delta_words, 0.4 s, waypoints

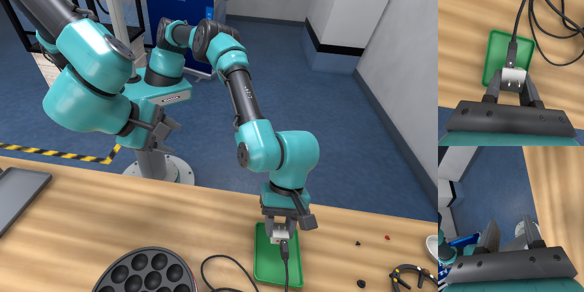R -95 342 376, 61 71 35, -19 56 -81, 45. L 163 485 238, -1 91 -42, -100 3 8, 35. Camera 565, 4 69 72, 100 -5 0

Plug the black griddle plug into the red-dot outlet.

R right 0 L right 3 down 36 near 5 tipaway 1 ccw 4 tipleft 1 close 9
